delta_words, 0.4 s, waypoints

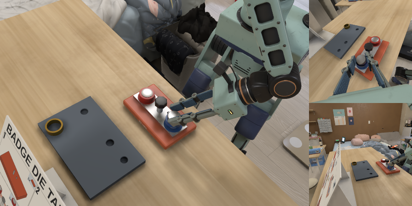R 115 667 493, -75 66 10, 13 0 99, 36. Camera 751, 6 78 62, 100 -8 0

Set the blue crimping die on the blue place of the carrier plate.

R right 1 down 11 near 1 tipaway 0 close 35
